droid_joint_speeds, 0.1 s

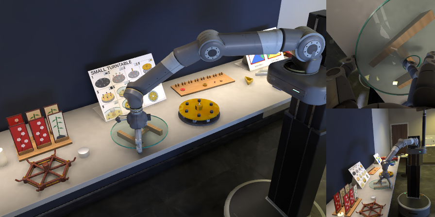R joints 22 82 -13 49 -1 59 64, 688 -339 33, -2 -3 -100, -39 -92 3, 116, tips 0 -73 175, 30 124 158, 0 66 178, -30 121 160. Torso joints 951. Base. Camera 1102 822 972, -37 -77 -53, -89 45 -4

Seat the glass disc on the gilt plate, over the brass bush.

[-0.03, -0.30, -0.01, 0.30, 0.00, -0.01, -0.04, 0.33, 0.000, 0.000, 0.000, 0.000, 0.000, 0.000, 0.000, 0.000, 0.000, 0.000, 0.000, 0.000, 0.002, 0.000, 0.000, 0.00]
